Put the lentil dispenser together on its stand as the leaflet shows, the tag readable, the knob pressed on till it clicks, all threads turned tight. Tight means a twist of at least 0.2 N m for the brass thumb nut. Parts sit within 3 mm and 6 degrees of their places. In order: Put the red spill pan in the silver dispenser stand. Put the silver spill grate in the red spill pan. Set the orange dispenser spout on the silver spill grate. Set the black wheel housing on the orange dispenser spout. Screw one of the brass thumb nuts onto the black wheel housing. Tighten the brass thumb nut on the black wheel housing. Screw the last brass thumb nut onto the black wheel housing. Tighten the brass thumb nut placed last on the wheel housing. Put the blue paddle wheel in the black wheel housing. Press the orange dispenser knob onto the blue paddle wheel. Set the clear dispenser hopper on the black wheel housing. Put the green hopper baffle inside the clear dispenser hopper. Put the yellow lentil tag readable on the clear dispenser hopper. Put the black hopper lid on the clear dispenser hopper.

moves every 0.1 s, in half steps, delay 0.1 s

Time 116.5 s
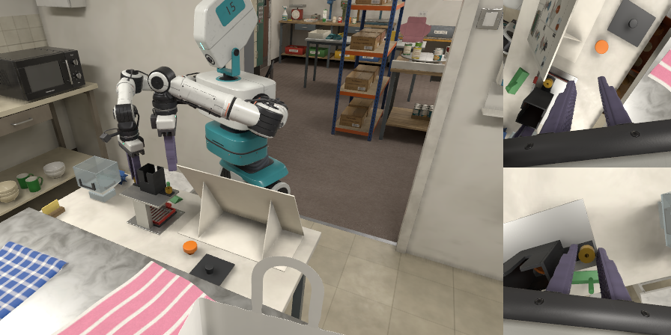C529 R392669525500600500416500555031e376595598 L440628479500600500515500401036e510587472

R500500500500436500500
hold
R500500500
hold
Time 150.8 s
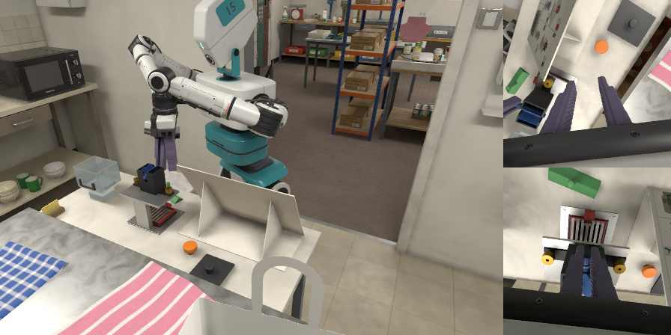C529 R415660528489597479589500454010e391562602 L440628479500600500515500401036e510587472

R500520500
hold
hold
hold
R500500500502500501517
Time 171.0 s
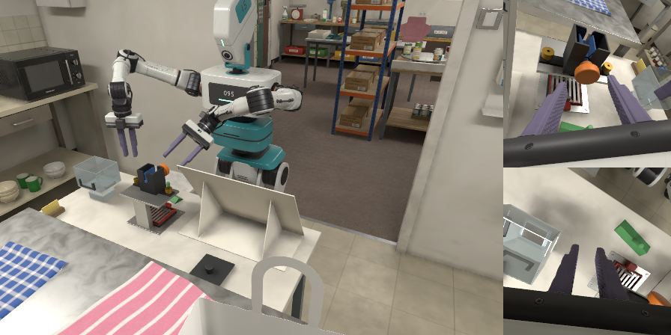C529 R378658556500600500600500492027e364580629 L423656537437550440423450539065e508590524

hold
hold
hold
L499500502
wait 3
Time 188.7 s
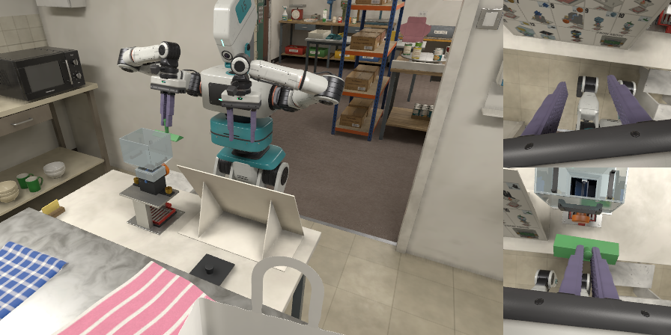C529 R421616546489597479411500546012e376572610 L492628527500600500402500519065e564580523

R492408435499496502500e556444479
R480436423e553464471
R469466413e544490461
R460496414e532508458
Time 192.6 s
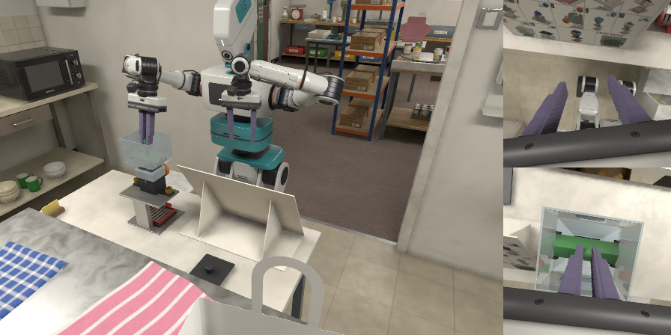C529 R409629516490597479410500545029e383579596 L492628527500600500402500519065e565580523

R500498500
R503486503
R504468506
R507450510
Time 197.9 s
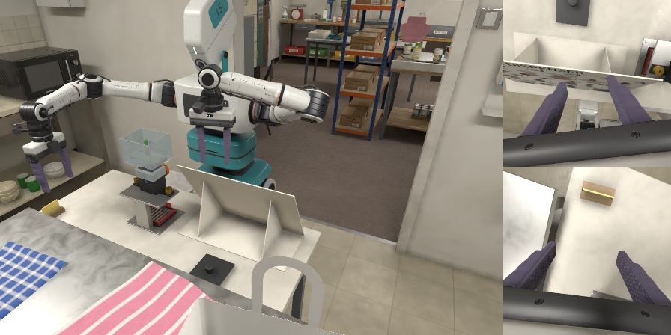C529 R322667511503600500534499594098e341596583 L472628486500600500402500519065e544581482

R408570538499510502500
R416564535
R438550525
R463534514
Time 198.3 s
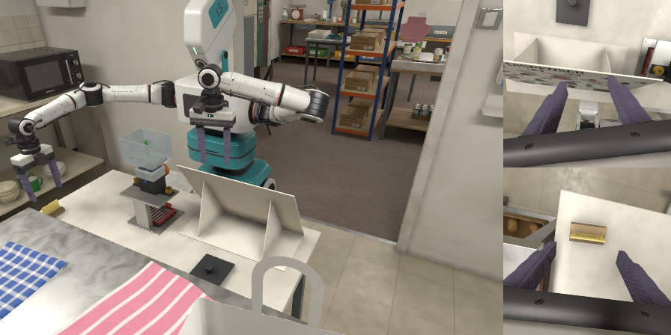C529 R305681518503600499539500592098e339604584 L472628486500600500402500519065e544581482

R482516505
R496504500
R501498498500500500500
hold
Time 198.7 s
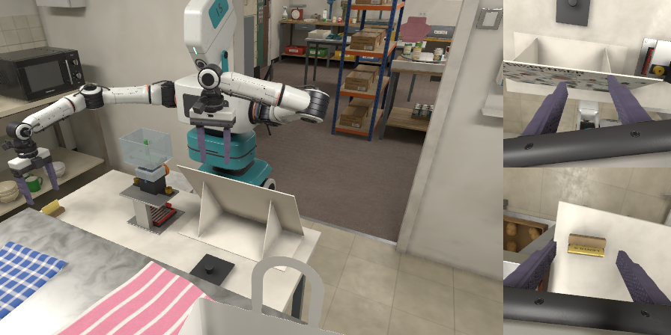C529 R302683519502600499539500592098e339605583 L472628486500600500402500519065e544581482

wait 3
R500500500
hold
hold
R502518501500498500500
R504536500
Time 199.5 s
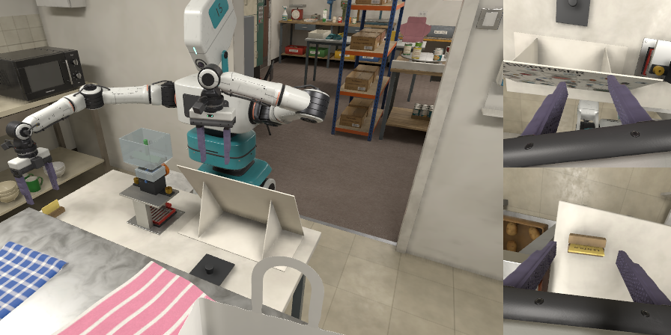C529 R302683519502600499539500592098e339605583 L472628486500600500402500519065e544581482

R504544500500498500500
R503546499
R502538501
R503528499
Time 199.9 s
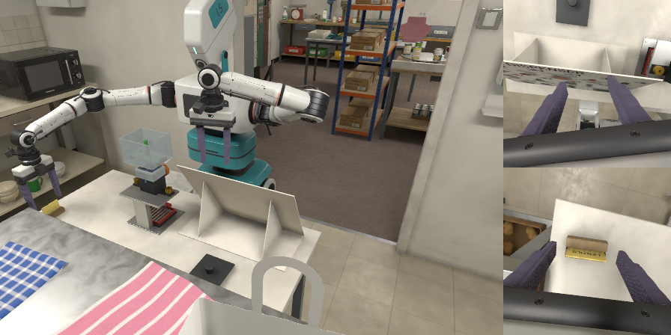C529 R303693519502600499537500593098e340609582 L472628486500600500402500519065e544581482

R500514500
R500504500
R500500500
R500500500500500500460
R500500500500500500460
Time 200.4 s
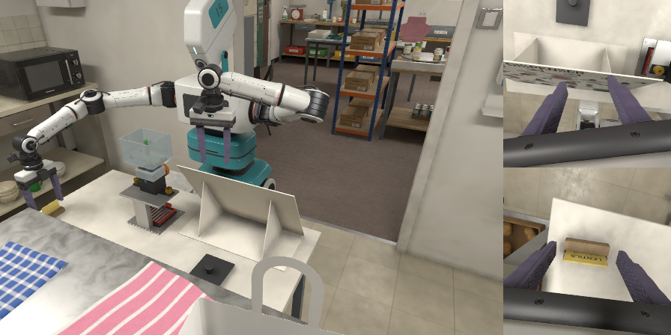C529 R303695519502600499537500593098e340610582 L472628486500600500402500519065e544581482

R500500500500500500460
hold
hold
R500500500500500500460
R500500500500500500490
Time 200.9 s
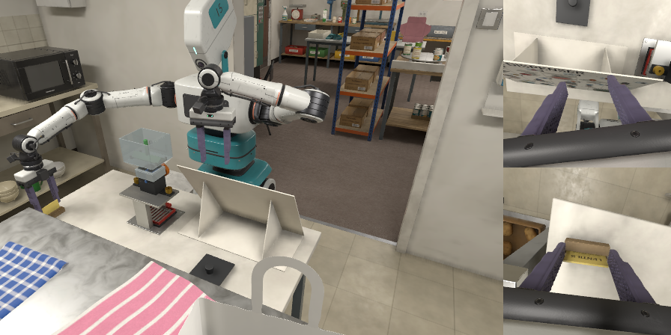C529 R303695519502600499537500593069e340610582 L472628486500600500402500519065e544581482

R500500500500500500490
R500498500500500500490
R500484500
R500470500
R500466500
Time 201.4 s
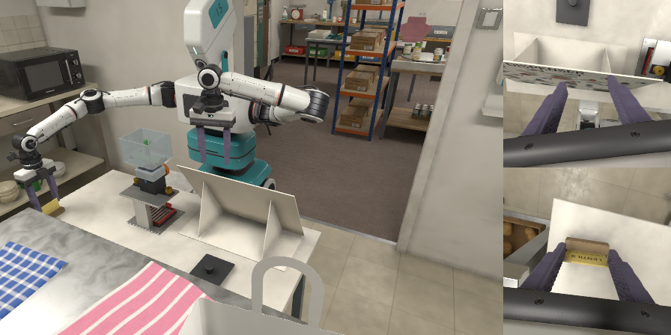C529 R303692519502600499537500593069e339609583 L472628486500600500402500519065e544581482

R500470500
R500482500
R500494500
hold
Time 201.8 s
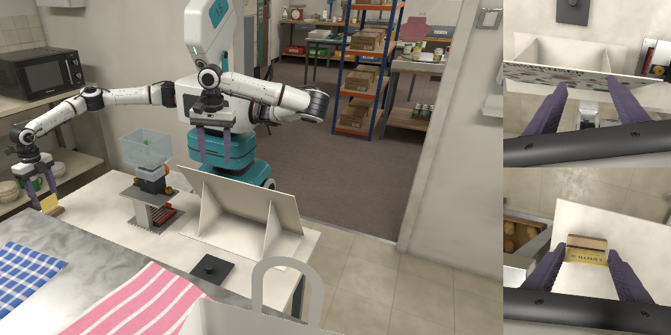C529 R303688519502600499537500593069e339607583 L472628486500600500402500519065e544581482

hold
R514484502500504500500
R531466505500510500500
R553444509500520500500e493462541
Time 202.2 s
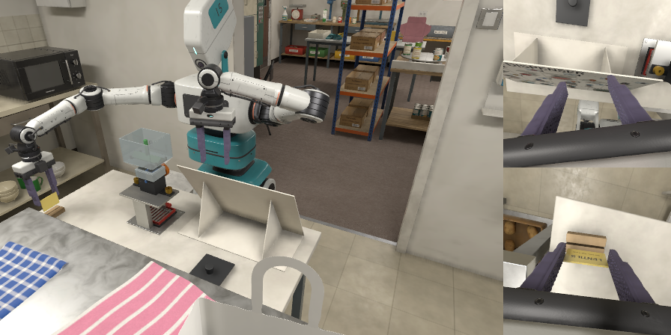C529 R306684519502600499541500591069e339605586 L472628486500600500402500519065e544581482

R573428513500528500500
R586416519501536498500
R590412523501544498500
R591410526501550498500
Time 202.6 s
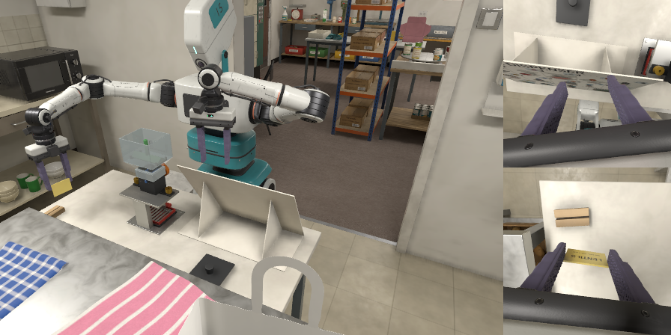C529 R324667523500600498563501577069e338597598 L472628486500600500402500519065e544580482

R592408531503554499500
R590406534503556497500
R587408535503558497500
R586408537503560497500e509464519
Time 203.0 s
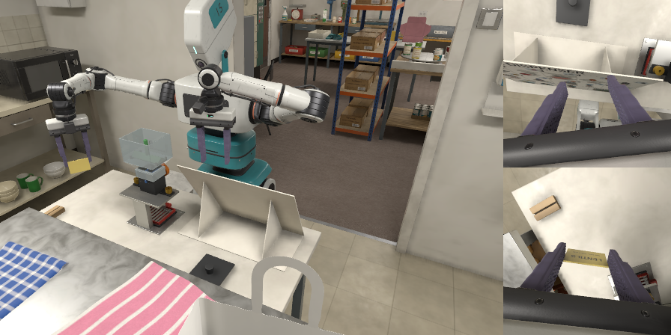C529 R344647530500600498590501545069e338591605 L472628486500600500402500519065e544580482

R587408540503560499500e511458514
R589408540503558499500e513458506
R591410537503558497500e516454498
R594412530503556497500
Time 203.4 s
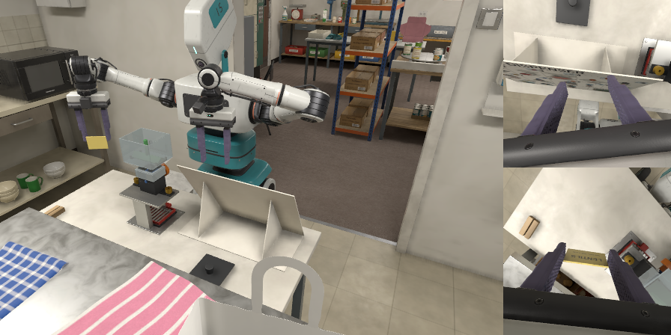C529 R363627538499600499600501501069e341582607 L472628486500600500402500519065e544580482

R597412524503552499500
R602416518501546498500
R606424513502540496500e542428475
R607446511502534496500
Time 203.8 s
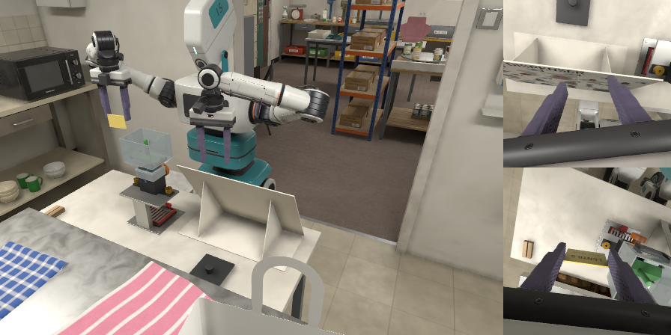C529 R388607542499600500593501463069e349567602 L472628486500600500402500519065e544580482

R606476508501526498500
R603512501
R598540487502504496500
R586554471e533476447
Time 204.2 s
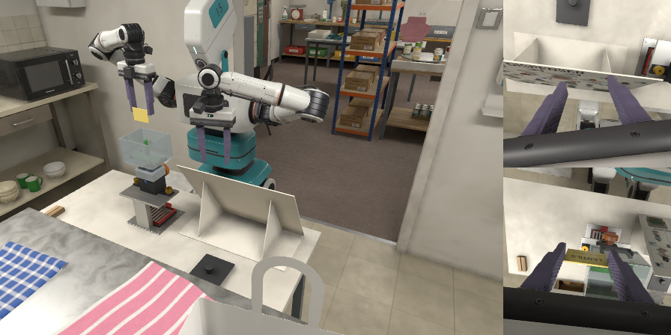C529 R407610542499600501589501455069e357558595 L472628486500600500402500519065e544580482

R569558459e532482444
R547548460
R528534467
R513516482
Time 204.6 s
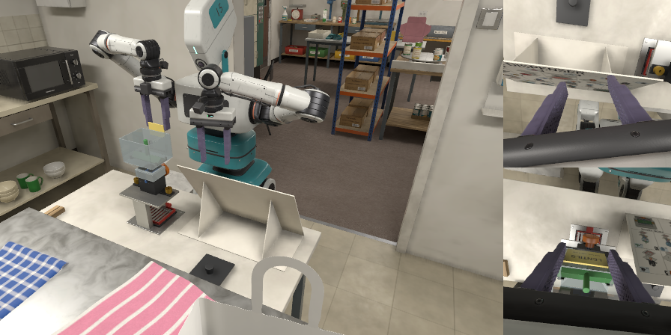C529 R417620534500600501589501455069e362555584 L472628486500600500402500519065e544580482

R503504493
R501500498
hold
hold
R498500495494498499500
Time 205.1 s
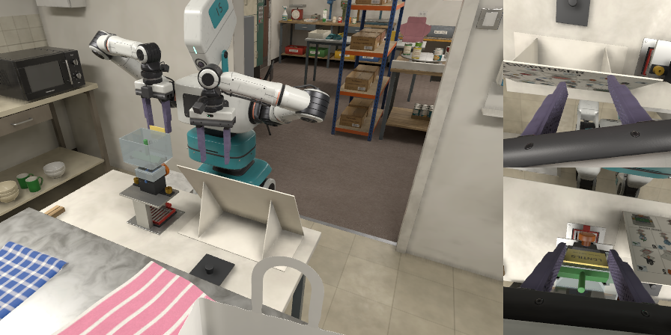C529 R418621533500600501589500455069e362556583 L472628486500600500402500519065e544580482

R498500490488498497500
R496498489485500495500
R495498491484500497500
R496502494
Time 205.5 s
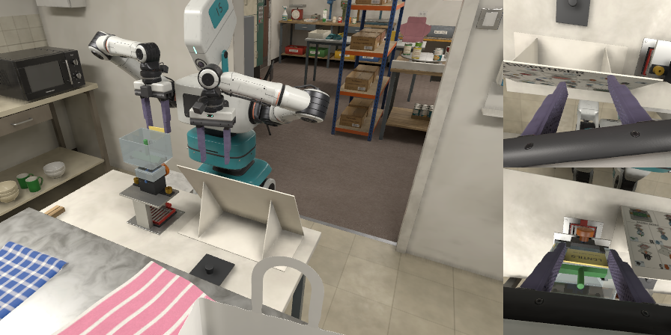C529 R417621531503599490590493456069e359557588 L472628486500600500402500519065e544580482

R499508497
R499512497500500500500
R498512499
R495508502
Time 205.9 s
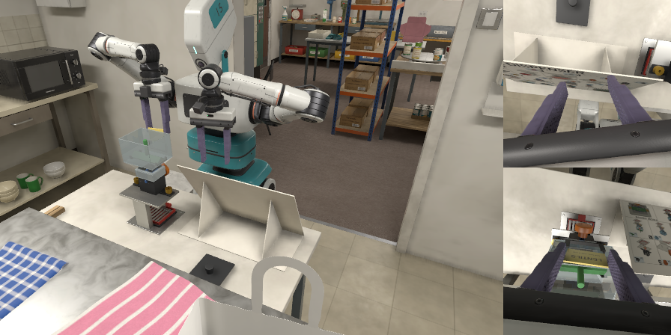C529 R417623531503599489589493456069e358558588 L472628486500600500402500519065e544580482

R494504504
R496502500503500503500
R501504498505500509500
R503510497507500510500
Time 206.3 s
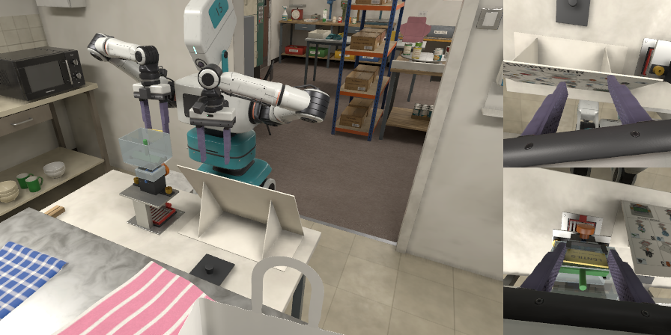C529 R416624531501600491590495456069e359557586 L472628486500600500402500519065e544580482

R504514495507500508500
R503518497505500502500
R501520498503500499500
R498520499503500497500
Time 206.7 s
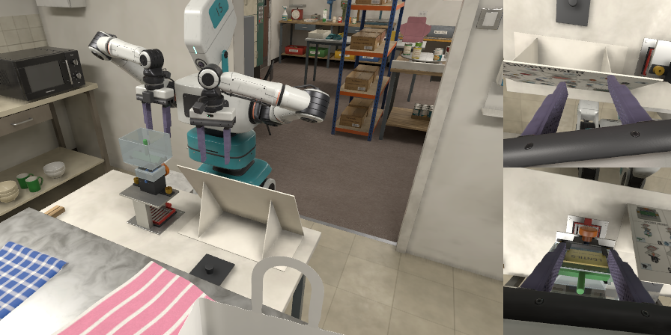C529 R417627531497600496590501456069e361557582 L472628486500600500402500519065e544580482

R499518497503500497500
R499512497
hold
hold
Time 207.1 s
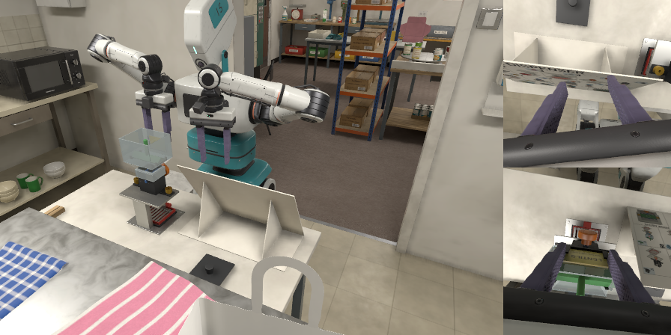C529 R417630531499600498590500456069e361558581 L472628486500600500402500519065e544580482

hold
R499488497
R499476497
R500466500
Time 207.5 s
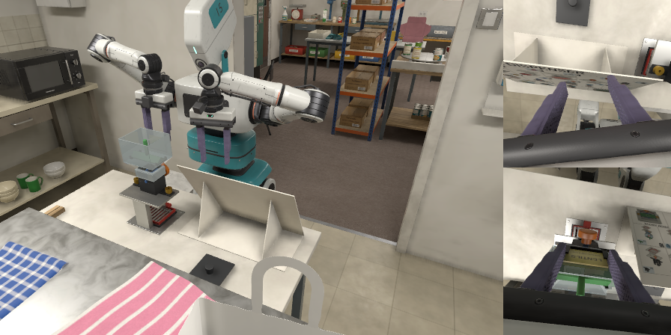C529 R417627531499600498590500456069e361558582 L472628486500600500402500519065e544580482

R500466500497500503500e510484511
R499474497485500509500e513478525
R500484496469500515500
R500490496463500518500
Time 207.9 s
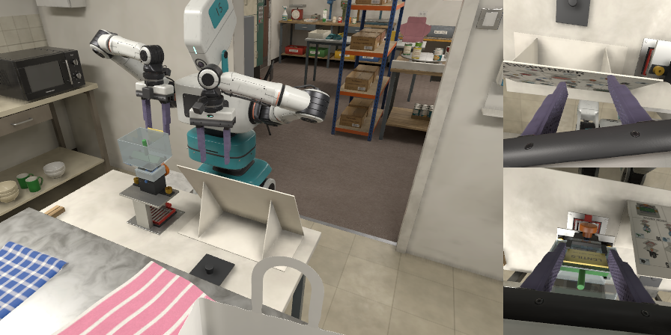C529 R417622531493599486590501455069e363554587 L472628486500600500402500519065e544581482

R497492492464498517500
R496494489478498510500
R495496487489500504500
hold
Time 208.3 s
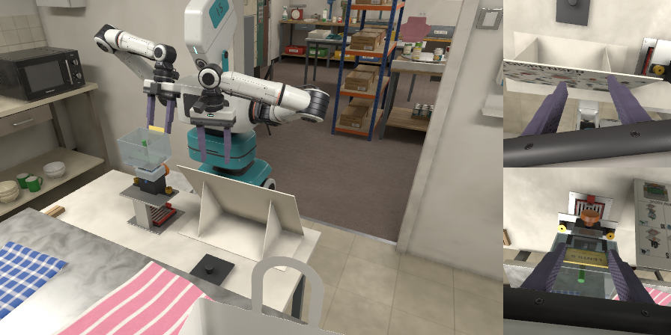C529 R417621531486595472590501456069e365551592 L472628487500600500402500519065e544580482

hold
R497498492501500498500
R498500495509500495500
R501500498514500493500
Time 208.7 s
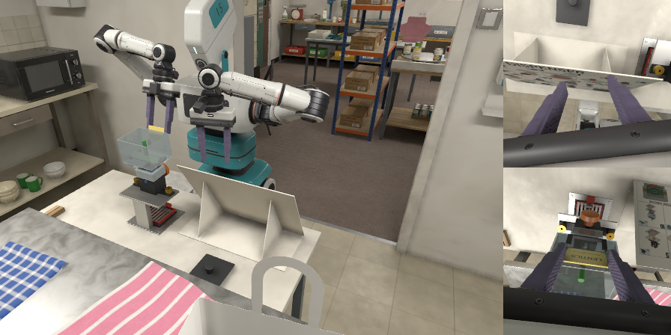C529 R417621531488596476590500456069e364552590 L472628486500600500402500519065e544580482

R501502503515500491500
R504502506517500492500
R503502508518500490500
R504500506518500490500
